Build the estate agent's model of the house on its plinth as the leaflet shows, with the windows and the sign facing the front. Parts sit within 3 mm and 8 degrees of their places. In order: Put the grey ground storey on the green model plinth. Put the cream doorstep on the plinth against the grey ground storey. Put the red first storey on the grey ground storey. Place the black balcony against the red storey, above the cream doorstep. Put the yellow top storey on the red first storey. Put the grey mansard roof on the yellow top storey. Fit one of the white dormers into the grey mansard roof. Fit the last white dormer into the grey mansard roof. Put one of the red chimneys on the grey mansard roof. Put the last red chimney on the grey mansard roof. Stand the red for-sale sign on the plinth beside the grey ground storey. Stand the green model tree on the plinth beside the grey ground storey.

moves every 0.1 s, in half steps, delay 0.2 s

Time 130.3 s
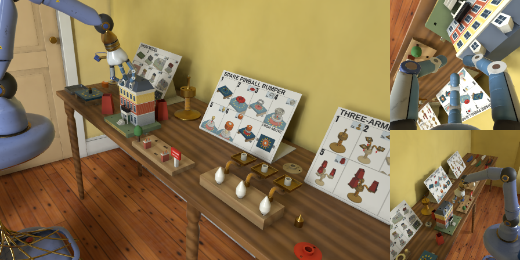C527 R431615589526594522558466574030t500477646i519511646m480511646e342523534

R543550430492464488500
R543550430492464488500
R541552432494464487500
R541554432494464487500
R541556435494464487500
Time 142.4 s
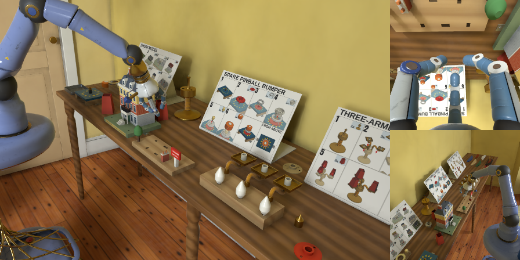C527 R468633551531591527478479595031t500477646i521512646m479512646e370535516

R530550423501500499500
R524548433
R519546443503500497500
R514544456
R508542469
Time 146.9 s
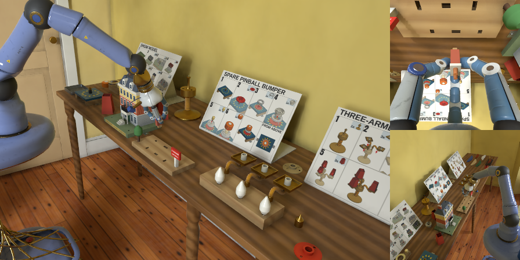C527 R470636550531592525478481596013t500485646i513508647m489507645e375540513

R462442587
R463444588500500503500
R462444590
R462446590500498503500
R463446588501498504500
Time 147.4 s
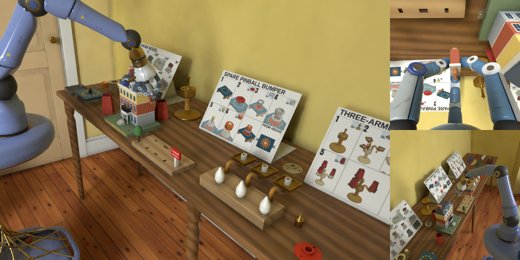C527 R461621574529593524479481596013t500485646i514507646m489507645e366532525

R465450587501500504500
R465454584500500503500
R465460579
R467470569
R472478559500500503500
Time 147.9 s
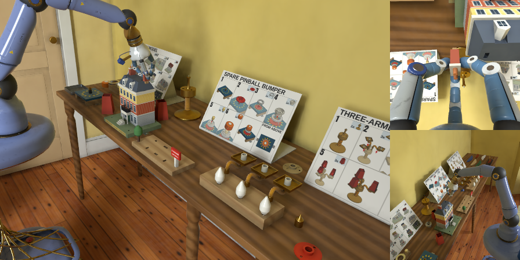C527 R451608598527593524479482596013t500485646i514507646m489507645e360530535

R477492550
R482506540
R487518522t500505498i495496497m501498499
R493522504
R496514496
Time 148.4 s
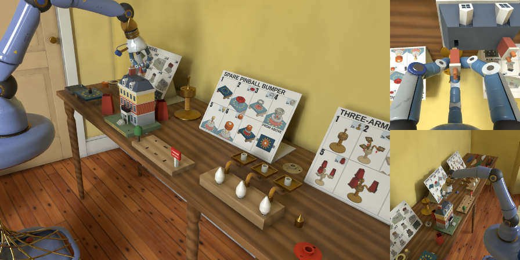C527 R446606612526594523480482596013t500485646i514507646m489507645e360531541

R496504496
hold
hold
R497502497
R497506497
R497508497499500499500
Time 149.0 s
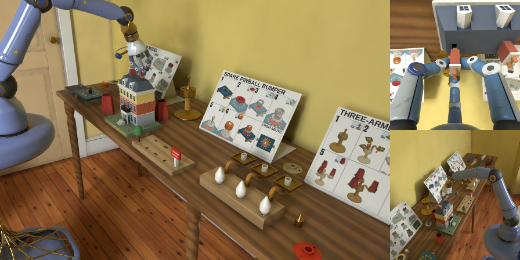C527 R446609613526594523480482596012t500485646i513508646m489506645e361531542

R497506497
R497504497
Ri496495498m502500499
R497506497
R496508496
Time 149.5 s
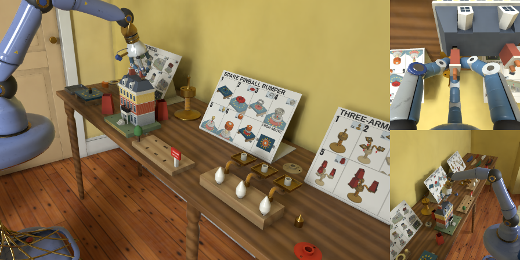C527 R446610613526594522480483596012t500485646i513508646m489506645e361532543

R496510496
R497510497
R497510497
R497510497
hold
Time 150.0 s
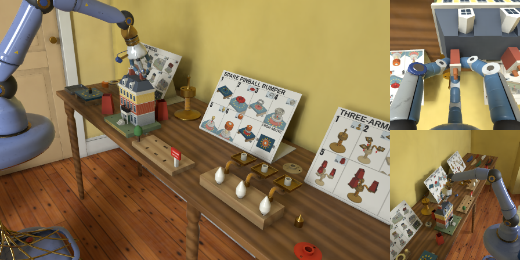C527 R446613613526594522480483596013t500486646i514508646m489507645e362532543

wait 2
Rt500502499i498498499m501499500
Rt500501500i499500500m501500500
Rt500499500i501500500m499501500
Rt500498500i502501500m498501500
Rt500497500i502501500m497501500
Rt500497500i503501500m497502500
Rt500493500i506503500m493504500
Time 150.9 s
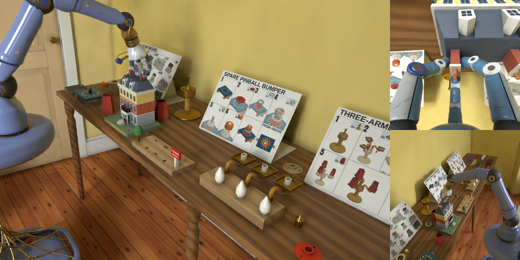C527 R446614613526594522480483596016t500484646i515509646m488508645e362532543

Rm493504501
Rt500495500
hold
R495486497
R495466497m499500500
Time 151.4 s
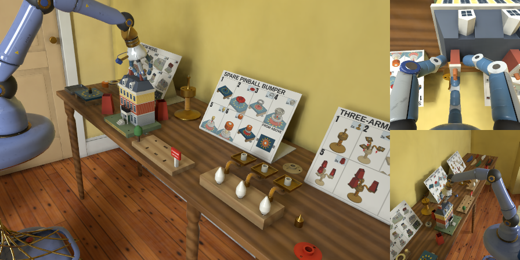C527 R446614613526594522480483596031t500476646i521512646m480512646e362532543

R499444490503502500500t500494500i505503500m494503500
R506430476504508502500t500489500i510506500m489506500
R516442449505514503500t500484500i514508500m486508500
R526474418508520503500t500486500i513507500m487507500
R535504400508524503500
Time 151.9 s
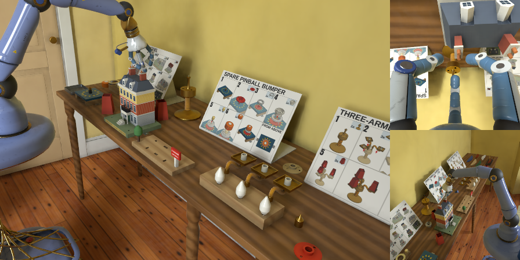C527 R447602610527594523484481597047t500468646i527516647m473516646e360531541

R536522396510526505500
R535532397510524505500i502501500
R533536399510524505500
R533538399510526505500
R532542400510524505500
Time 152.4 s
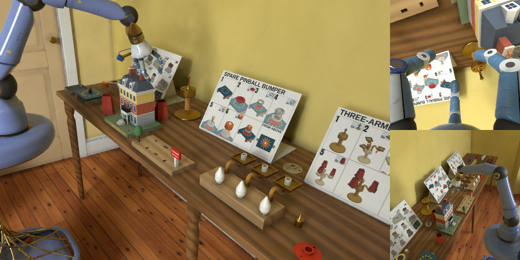C527 R457606585528593524506473596071t500456646i538521647m462522646e359529533

R532544400510524505500
R532544400510524505500
R533544401510526505500
R532546403510524505500
R532548403510524505500
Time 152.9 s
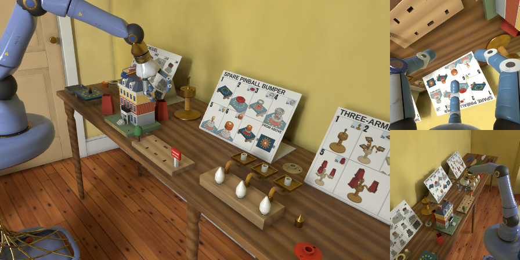C527 R467617559529592525529466589071t500456646i538522647m462522646e365532525

R532550403510526505500
R530550404510526505500
R529552405508524503500
R527552410508522503500
R525550419508522503500
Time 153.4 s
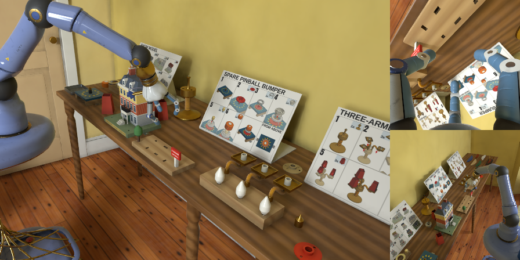C527 R477630534530592526551461577071t500456646i538522647m462522646e375539515

R521546430508520503500
R518544439507518502500
R512542450507514502500
R508542464506512500500
R503538476503510500500
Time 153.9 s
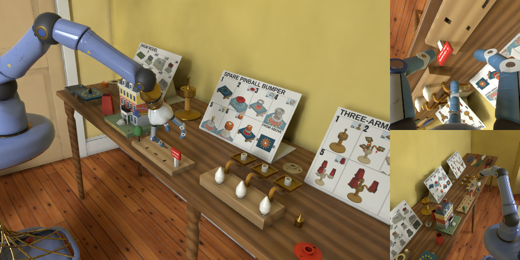C527 R484642516532591527565458564071t500456646i538522647m462522646e384549505

R498532489
R496522496
hold
hold
R495502497
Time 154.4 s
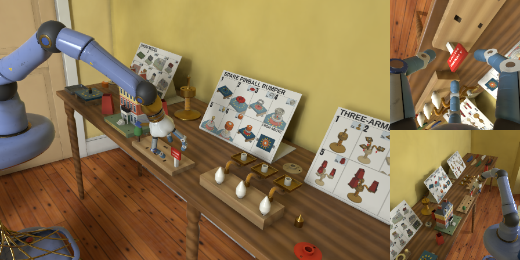C527 R485650512532591527569458559071t500456646i538522647m462522646e387555502

hold
R496508496501500501500
R496518496
R495524497501500501500
R495526497
R497522497503502500500t500505500i496498500m504498500
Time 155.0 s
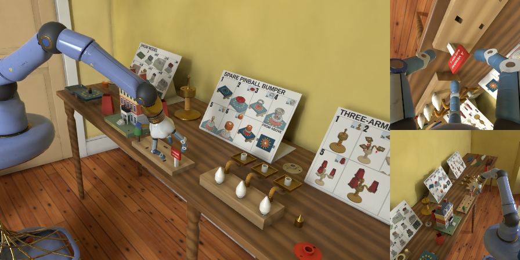C527 R485652512532591527569458559071t500456646i538522647m462522646e388556502

R497518497
R495512497t500505500i496498500m504498500
R495506497t500505500i496498500m504498500
Rt500505500i496498500m504498500
Ri496498500m504498500
